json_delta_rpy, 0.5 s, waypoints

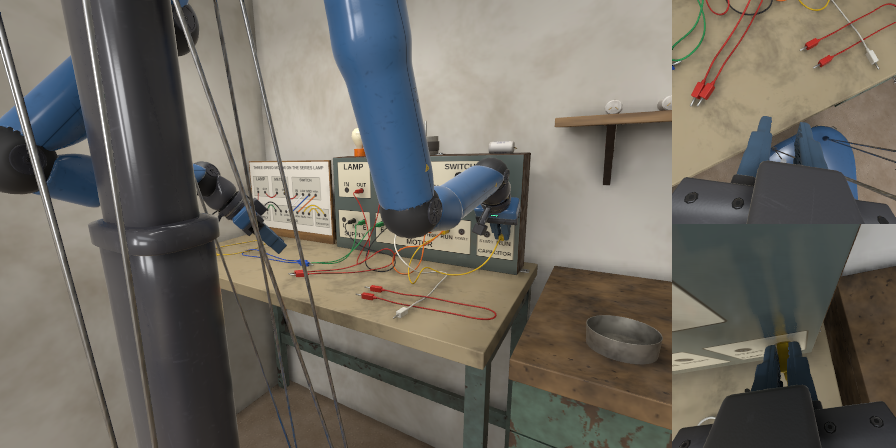R 649 -269 117, 66 0 -75, 0 -100 0, 12. L 229 133 142, 55 -38 -75, -58 -81 -1, 27. Base. Camera -363 -493 373, 78 59 -22, 60 -80 -5

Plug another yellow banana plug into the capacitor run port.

{"right": {"position": {"x": 0.0, "y": 0.0, "z": -2.0}, "rotation": {"roll": -0.2, "pitch": -1.1, "yaw": 0.1}, "grip": 0.00}, "left": {"position": {"x": 6.0, "y": -1.4, "z": -0.4}, "rotation": {"roll": 0.0, "pitch": 0.4, "yaw": 0.0}}, "base": {"forward": 1.7, "left": -0.2, "turn_left": 0.1}}
